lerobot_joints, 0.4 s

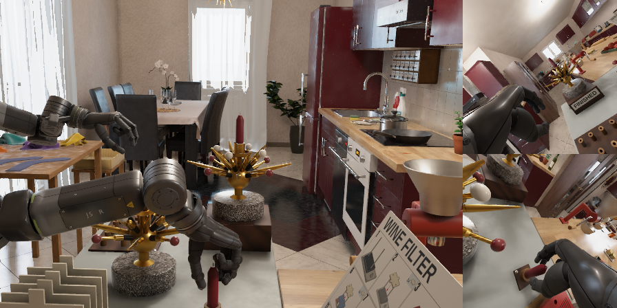R joints 53 48 -24 57 69 -71 -33, 585 -479 988, 0 0 -100, 93 36 0, 30, tips 15 25 124, 24 69 126, 6 70 125, -10 40 66, -22 39 59. L joints 56 47 -58 136 13 -71 61, 467 100 1133, 59 -16 -79, -75 26 -61, 25, tips 15 -27 124, 23 -67 126, 6 -67 126, -10 -40 66, -21 -39 59. Torso joints 371. Base. Camera 397 -1275 1391, 26 94 -20, 96 -26 2
{"right_j1.pos": 52.8, "right_j2.pos": 47.8, "right_j3.pos": -24.3, "right_j4.pos": 56.5, "right_j5.pos": 68.6, "right_j6.pos": -71.3, "right_j7.pos": -32.6, "right_grip.pos": 31, "right_thumb_x.pos": 15.0, "right_thumb_y.pos": 24.5, "right_thumb_z.pos": 124.1, "right_index_x.pos": 23.7, "right_index_y.pos": 69.0, "right_index_z.pos": 125.8, "right_middle_x.pos": 6.4, "right_middle_y.pos": 69.7, "right_middle_z.pos": 125.2, "right_ring_x.pos": -10.0, "right_ring_y.pos": 40.0, "right_ring_z.pos": 65.9, "right_little_x.pos": -21.6, "right_little_y.pos": 39.1, "right_little_z.pos": 59.5, "left_j1.pos": 55.7, "left_j2.pos": 47.4, "left_j3.pos": -57.9, "left_j4.pos": 136.4, "left_j5.pos": 12.5, "left_j6.pos": -71.3, "left_j7.pos": 60.5, "left_grip.pos": 26, "left_thumb_x.pos": 14.8, "left_thumb_y.pos": -27.0, "left_thumb_z.pos": 124.3, "left_index_x.pos": 23.3, "left_index_y.pos": -66.8, "left_index_z.pos": 125.8, "left_middle_x.pos": 6.5, "left_middle_y.pos": -67.0, "left_middle_z.pos": 125.6, "left_ring_x.pos": -9.9, "left_ring_y.pos": -40.2, "left_ring_z.pos": 65.8, "left_little_x.pos": -21.2, "left_little_y.pos": -39.0, "left_little_z.pos": 59.4, "t1.pos": 370.7, "forward.pos": 0.0, "left.pos": 0.0, "turn_left.pos": 0.0}

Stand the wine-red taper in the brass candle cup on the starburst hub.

{"right_j1.pos": 52.9, "right_j2.pos": 47.8, "right_j3.pos": -24.3, "right_j4.pos": 56.5, "right_j5.pos": 68.6, "right_j6.pos": -71.3, "right_j7.pos": -32.6, "right_grip.pos": 31, "right_thumb_x.pos": 15.2, "right_thumb_y.pos": 24.4, "right_thumb_z.pos": 124.1, "right_index_x.pos": 23.6, "right_index_y.pos": 69.3, "right_index_z.pos": 125.6, "right_middle_x.pos": 6.4, "right_middle_y.pos": 69.5, "right_middle_z.pos": 124.8, "right_ring_x.pos": -9.8, "right_ring_y.pos": 40.0, "right_ring_z.pos": 65.9, "right_little_x.pos": -21.3, "right_little_y.pos": 39.1, "right_little_z.pos": 59.6, "left_j1.pos": 66.4, "left_j2.pos": 57.6, "left_j3.pos": -50.4, "left_j4.pos": 126.1, "left_j5.pos": 48.6, "left_j6.pos": -74.1, "left_j7.pos": 48.2, "left_grip.pos": 27, "left_thumb_x.pos": 14.6, "left_thumb_y.pos": -26.2, "left_thumb_z.pos": 124.3, "left_index_x.pos": 23.3, "left_index_y.pos": -66.9, "left_index_z.pos": 125.8, "left_middle_x.pos": 6.5, "left_middle_y.pos": -67.1, "left_middle_z.pos": 125.7, "left_ring_x.pos": -10.0, "left_ring_y.pos": -40.4, "left_ring_z.pos": 65.7, "left_little_x.pos": -20.8, "left_little_y.pos": -39.0, "left_little_z.pos": 59.4, "t1.pos": 370.8, "forward.pos": -0.1, "left.pos": 0.1, "turn_left.pos": 0.0}
